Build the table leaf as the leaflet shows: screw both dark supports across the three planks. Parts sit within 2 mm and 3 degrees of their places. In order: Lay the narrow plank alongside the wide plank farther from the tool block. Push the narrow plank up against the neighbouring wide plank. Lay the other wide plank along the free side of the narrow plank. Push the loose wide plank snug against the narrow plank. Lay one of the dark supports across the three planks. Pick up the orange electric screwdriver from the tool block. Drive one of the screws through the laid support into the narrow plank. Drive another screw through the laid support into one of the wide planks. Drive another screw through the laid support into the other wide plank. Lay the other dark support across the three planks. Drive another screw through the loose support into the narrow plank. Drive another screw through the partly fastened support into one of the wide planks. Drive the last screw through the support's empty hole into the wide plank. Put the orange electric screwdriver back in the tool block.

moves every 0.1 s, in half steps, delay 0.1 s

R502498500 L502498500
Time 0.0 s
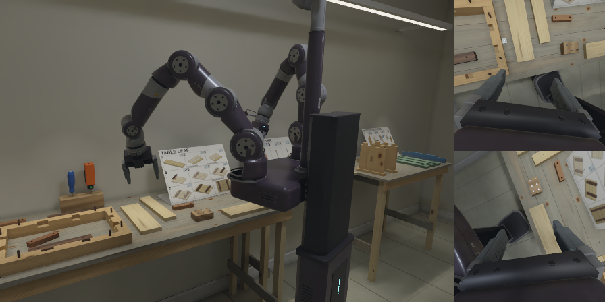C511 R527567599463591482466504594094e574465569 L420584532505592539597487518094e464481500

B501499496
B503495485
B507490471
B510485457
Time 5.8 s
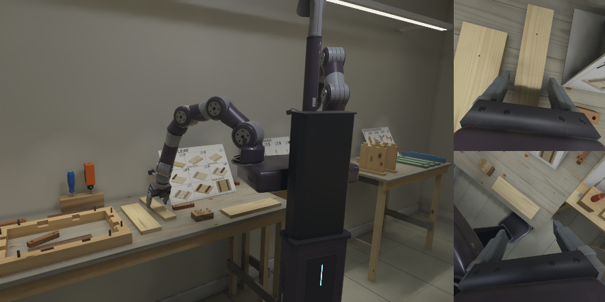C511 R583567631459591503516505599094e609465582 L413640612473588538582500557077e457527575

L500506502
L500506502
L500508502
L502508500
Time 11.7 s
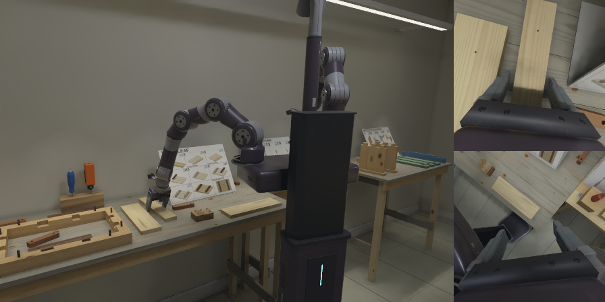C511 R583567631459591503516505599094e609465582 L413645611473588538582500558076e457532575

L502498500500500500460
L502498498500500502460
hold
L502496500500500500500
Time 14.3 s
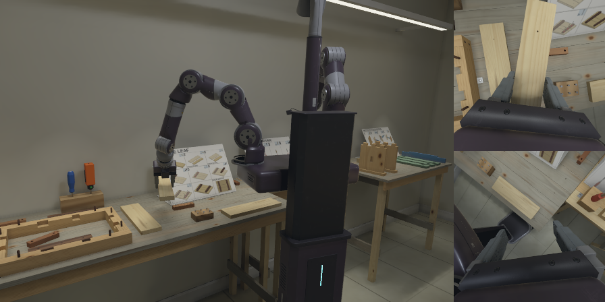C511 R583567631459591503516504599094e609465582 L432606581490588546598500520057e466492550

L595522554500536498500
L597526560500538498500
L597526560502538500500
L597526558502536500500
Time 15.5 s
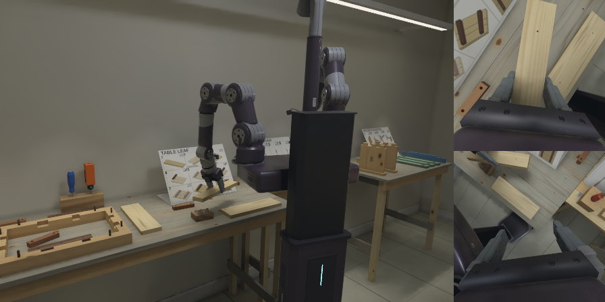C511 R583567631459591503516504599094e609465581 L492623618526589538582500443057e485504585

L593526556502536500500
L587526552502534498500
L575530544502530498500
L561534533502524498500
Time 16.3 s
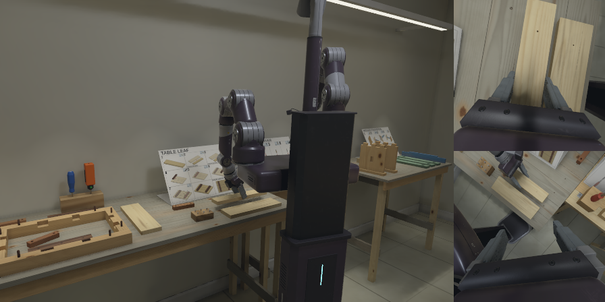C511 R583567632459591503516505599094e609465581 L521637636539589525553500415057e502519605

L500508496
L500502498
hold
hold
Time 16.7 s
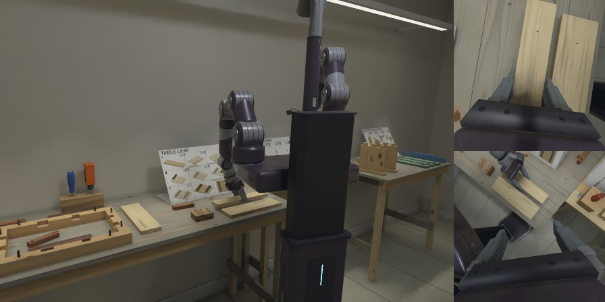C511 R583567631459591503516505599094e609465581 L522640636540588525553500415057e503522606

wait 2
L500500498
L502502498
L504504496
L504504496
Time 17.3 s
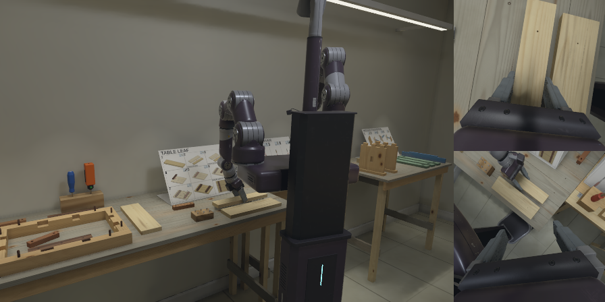C511 R583567632459591503516505599094e609465581 L522641636540588525553500415057e503523606

L502506496
L502508496502500498500
L502508496
L502508496
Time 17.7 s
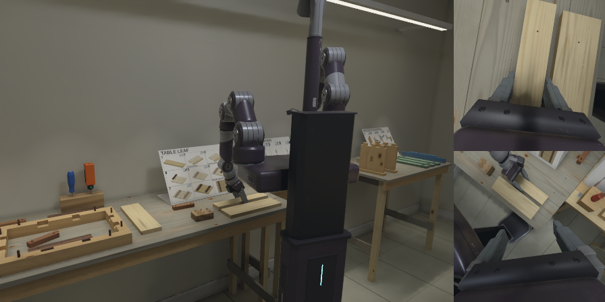C511 R583567632459591503516505599094e609465581 L523643635540588526553500415057e503524606

L502508498
L500508498
L500506498
L500498498
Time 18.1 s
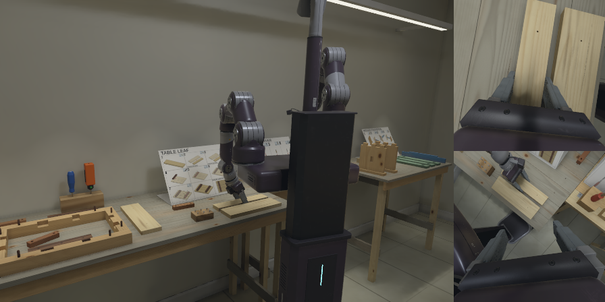C511 R583567631459591503516505599094e609465581 L523645635540588526553501415057e503526606

hold
hold
hold
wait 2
L502498498500500500510
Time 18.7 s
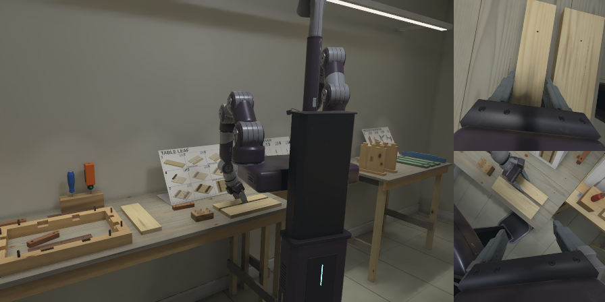C511 R583567632459591503516505599094e609465582 L523645635540588526553501415057e503526606

L502498498500502500507
hold
L500498496500500500500
L500498498498500498500
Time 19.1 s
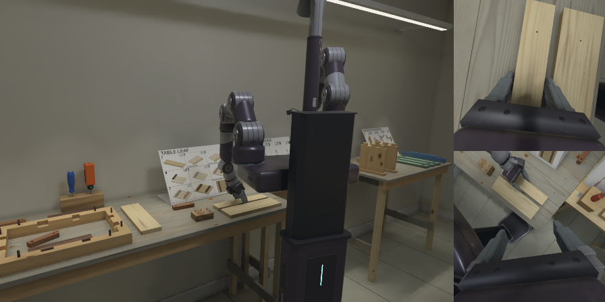C511 R583567632459591503516505599094e609465582 L523645635540588525552500415064e503526606

L500496500494500496500
L500492502488498492500
L500488502478498486500
L498488500472500481500
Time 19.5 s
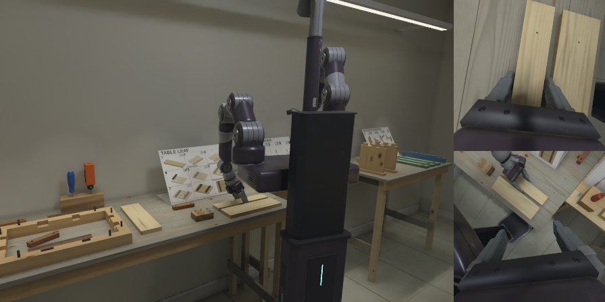C511 R583567631459591503516505599094e609465582 L523644635543588521553495415064e502526608

L498488500470500481500
L500490494474500485500
L506494486484500492500
L510496482492500496500
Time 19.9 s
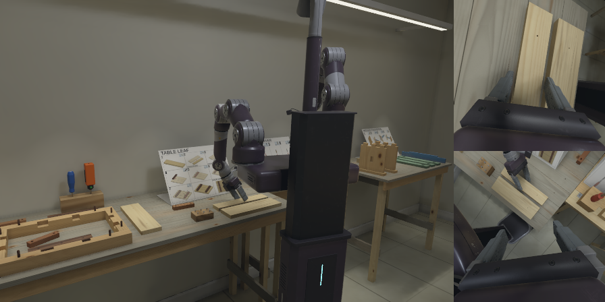C511 R583567632459591503516505599094e609465581 L523642635554584503551471419064e497527614

L510496482
L510498484
L508498486
L506498488
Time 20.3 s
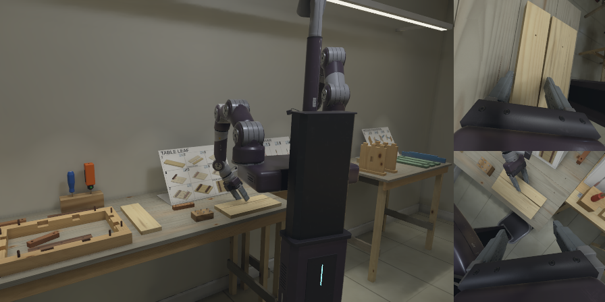C511 R583567631459591503516505599094e609465581 L525641632556583501550467420064e497527614

L506498490
L504494494
L500482500
L492468504
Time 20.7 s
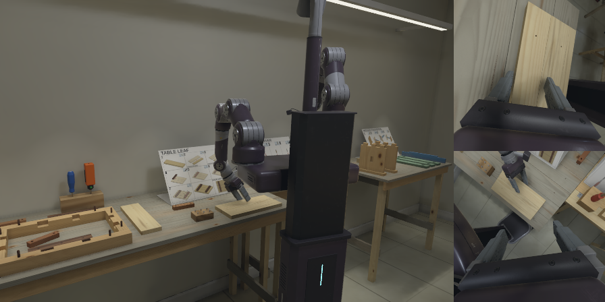C511 R583567632459591503516505599094e609465581 L526641630556583501550467420064e498526613

L478456500500494500500
L458454491502486502500
L434468477502476506500
L415482464502468508500
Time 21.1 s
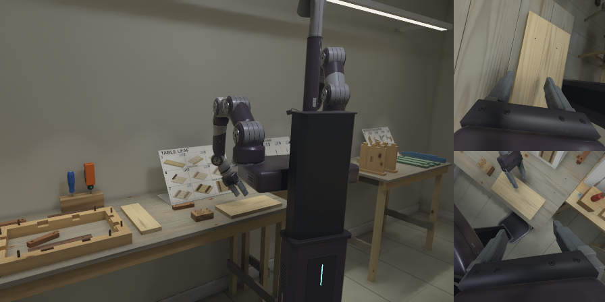C511 R583567632459591502516505599094e609465581 L521633630555583504554468423064e495518610

L405490458500464508500
L401494458500464510500
L401496458502464510500
L401496456502462510500
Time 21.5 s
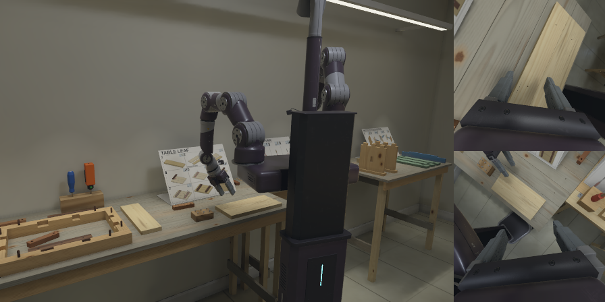C511 R583567631459591503516505599094e609465582 L501630622547586518574473439064e482513599

L399496454500462510500
L399494456500462510500
L399494456502462510500
L399494456502464510500
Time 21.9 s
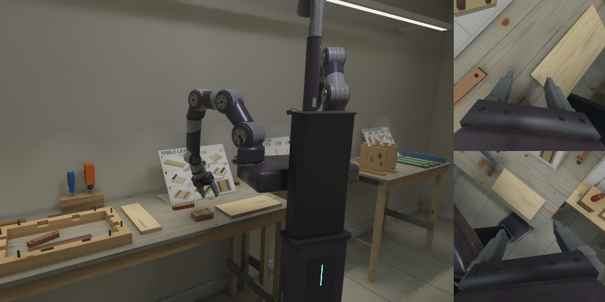C511 R583567631459591502516505599094e609465582 L479629613534589531590478462064e470510585

L399496456500462510500
L399494456500462512500
L397494456502462512500
L395494456502462510500
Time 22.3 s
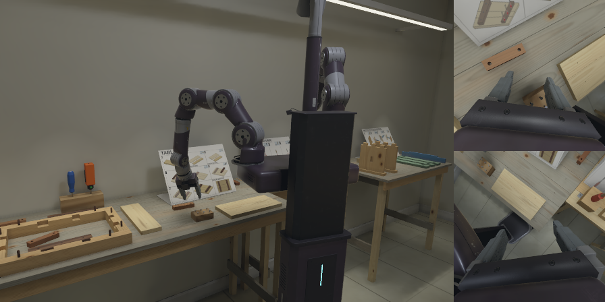C511 R583567631459591503516505599094e609465582 L457628603518590540598485489064e462509572

L397494454500462510500
L395492454500462512500
L395492454502462512500
L397492454502462510500
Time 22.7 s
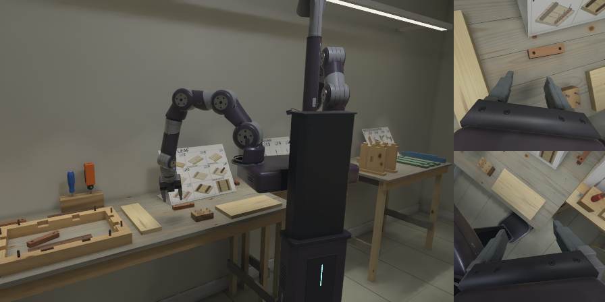C511 R583567631459591503516505599094e609465582 L434626593500590543598492516064e457510561

L397494452502462510500
L401496456502464510500
L413506462500468510500
L434522477500476508500
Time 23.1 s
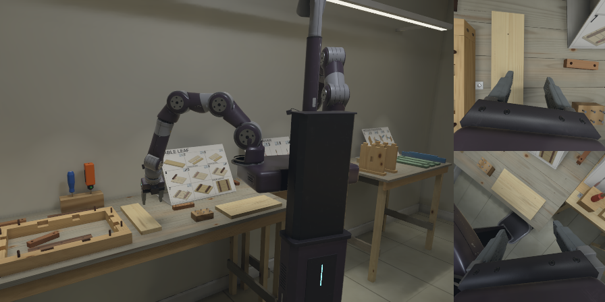C511 R583567631459591503516505599094e609465582 L412626583483589543590497543064e452512553

L460540495500486506500
L480550506
L492540508500498502500
L496524506
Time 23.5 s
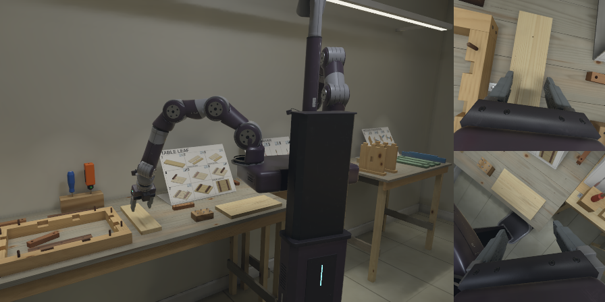C511 R583567631459591503516504599094e609465582 L402634581475588540585500553064e449522553

L500510502
L502502500
hold
hold
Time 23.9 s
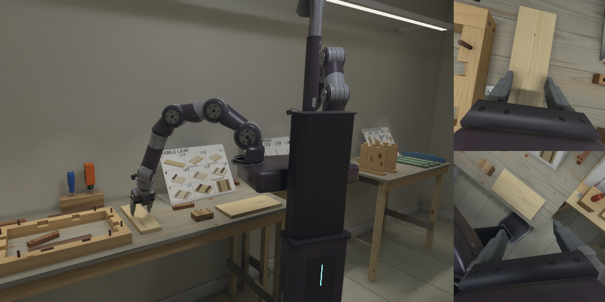C511 R583567631459591503516504599094e609465582 L401637581475588540585500553064e448525553

L502498500500500500530
hold
hold
hold
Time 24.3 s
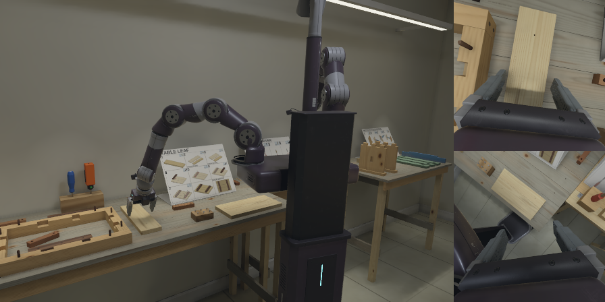C511 R583567631459591503516504599094e609465582 L401637581475588540585500553094e448525553

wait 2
L500500500
L500502500
L498506502
L498506502
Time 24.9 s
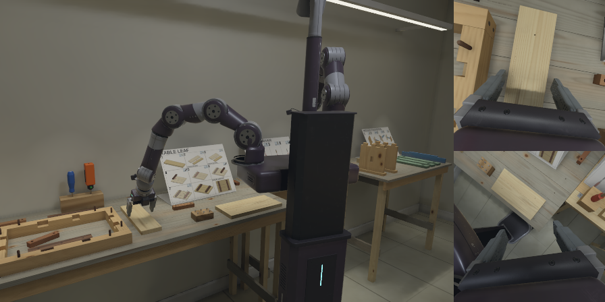C511 R583567631459591503516504599094e609465582 L401638582475588540585500553094e448526553

L498506502
L498506502
L498506502
L500508502
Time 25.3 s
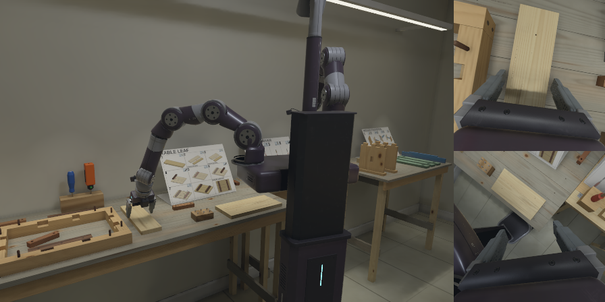C511 R583567631459591503516504599094e609465582 L400640582475588540585500553094e447528554

L502508502
L500506500
L500506500
L500508502
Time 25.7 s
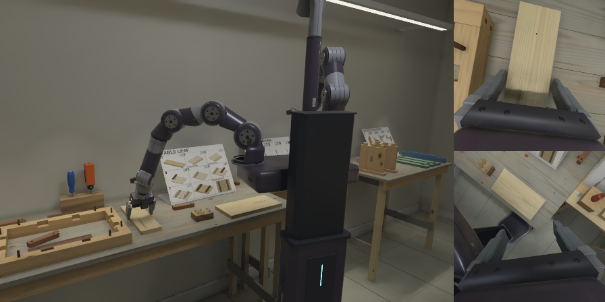C511 R583567631459591503516504599094e609465582 L400642583475588540585500553094e447530554

L502508502
L500506502
L500506502
L502502500
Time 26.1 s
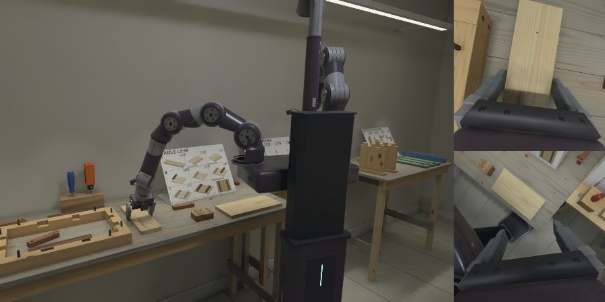C511 R583567631459591503516504599094e609465582 L399644583475588540585500553094e447532554

hold
hold
hold
L502498500500498500460
L502498500500498500460
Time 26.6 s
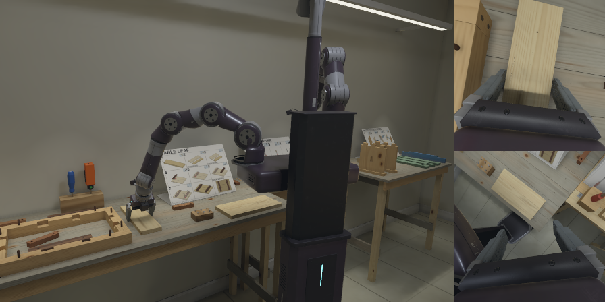C511 R583567631459591503516504599094e609465582 L399644583475588540585500553094e447533555

L502498500500500502460
L502498498500500502490
L502498498500500500490
L502498498500500500490
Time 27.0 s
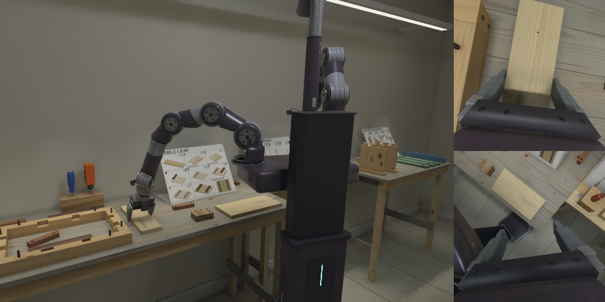C511 R583567631459591503516505599094e609465582 L400644583474588540584500554088e447533555

L502494500
L502486500
L502472500500502502500
L508454498500504502500
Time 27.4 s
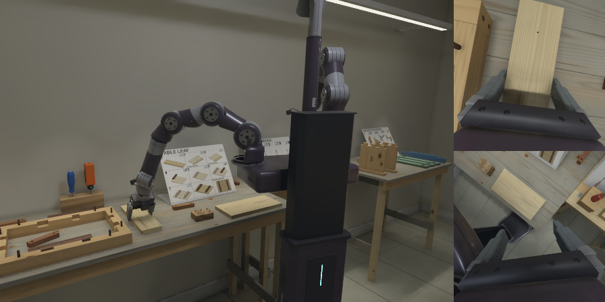C511 R583567631459591503516504599094e609465582 L400643583474588540584500554088e447532555

L524440498500506500500
L544432499500512498500
L564432497500518498500
L584436498502522500500
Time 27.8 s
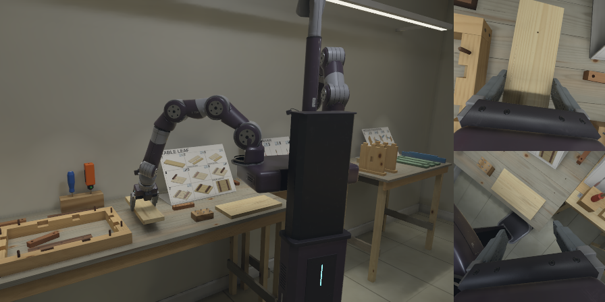C511 R583567631459591503516505599094e609465582 L406631583477588541588501548088e450520554

L596440498502526500500
L602442496500530498500
Re500502500 L604442496500530496500e540434493
L604444498500530498500e544438495
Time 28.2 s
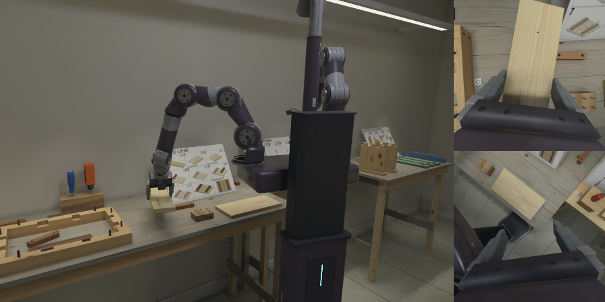C511 R583567631459591503516505599094e609465582 L426618582485588545595502530088e460505552

L604450506502530498500e548448499
L600462518502530498500e544462509
L593480534500532498500e536478523
L589498554500536498500e525496539
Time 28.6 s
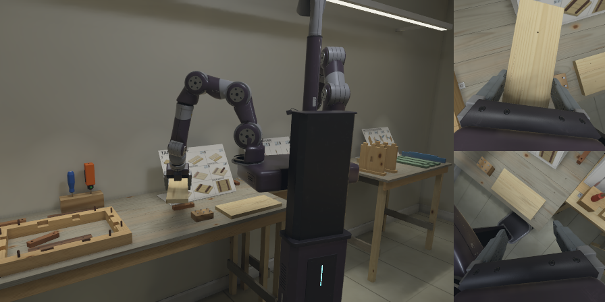C511 R583567631459591503516504599094e609465582 L447609585495588547600501508088e471493552

L585514568500538498500e517510552
L580520576502536498500
L580524578502536498500
L578526578502538500500
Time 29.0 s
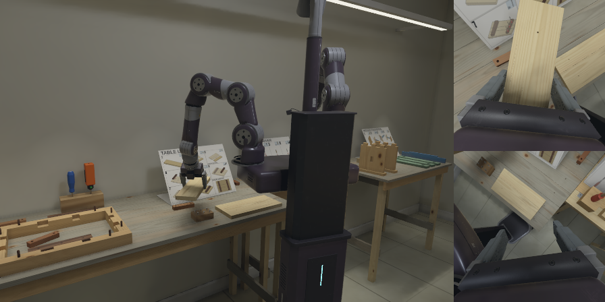C511 R583567631459591503516504599094e609465581 L465613600509588546598500481088e475495563

L578526578502538500500
L578526578502536500500
L578526578502536500500
L576526578502536498500
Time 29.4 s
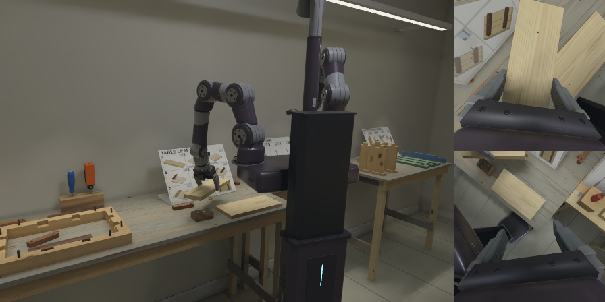C511 R583567631459591503516504599094e609465581 L481620618521588542589501455088e481501579

L576524578502536498500
L576526578502538500500
L576526576502536500500
L575526574502534498500
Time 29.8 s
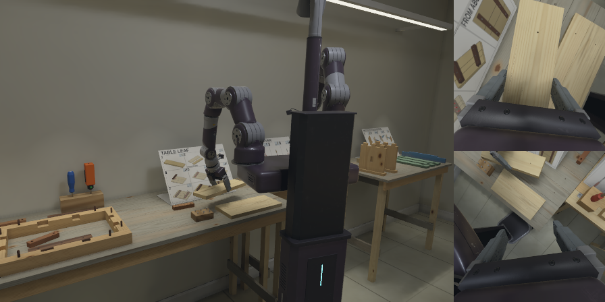C511 R583567632459591503516504599094e609465581 L498626635532588534573500432088e488508594

L567528565502532498500
L555532553502526500500
L539534537502518500500
L524534518502510498500
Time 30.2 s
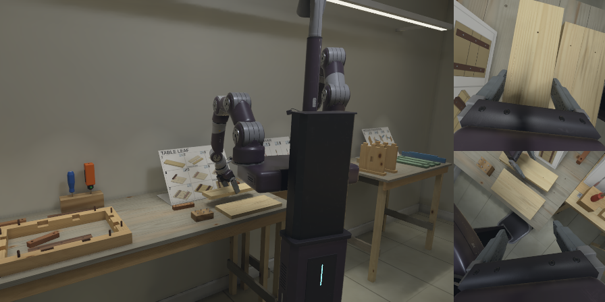C511 R583567632459591503516504599094e609465581 L511634648539588527557500418088e496517607

L512530506502506498500
L504522500502502500500
L502512498
hold
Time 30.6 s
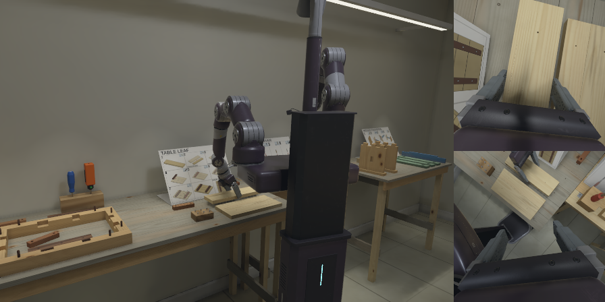C511 R583567631459591503516505599094e609465581 L513640650540588526554500416088e497525610

L500498498
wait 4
L502498498
L502502496
L502504496
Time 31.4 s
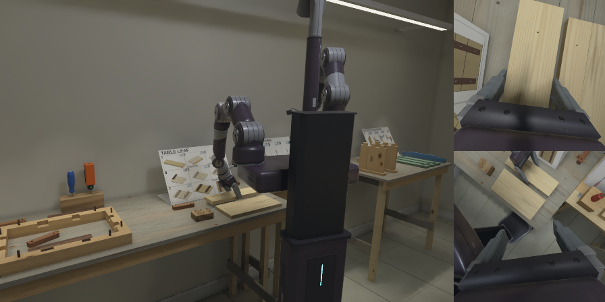C511 R583567632459591503516505599094e609465581 L513641650540588526554500416088e498525611

L502506496
L504508496
L504508496
L502508496
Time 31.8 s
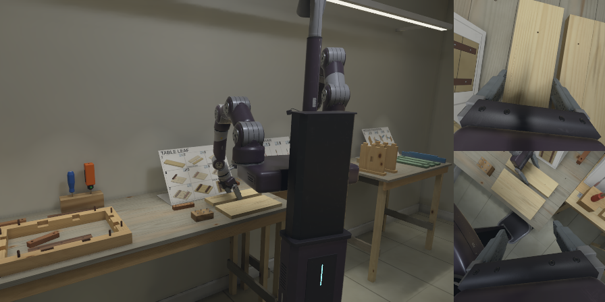C511 R583567632459591503516505599094e609465581 L514643650540588526554500416088e498527611

L500508496
L500506496
L500506498
L500506498
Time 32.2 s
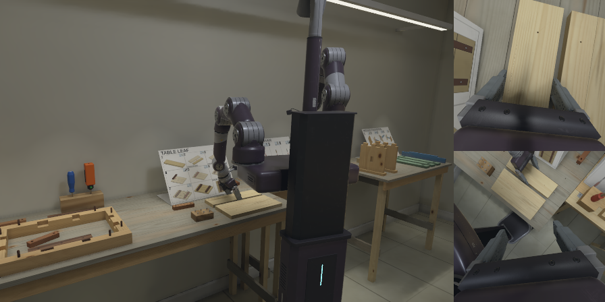C511 R583567631459591503516505599094e609465581 L514645649540588526554500416088e498529611

L500496498
hold
hold
hold
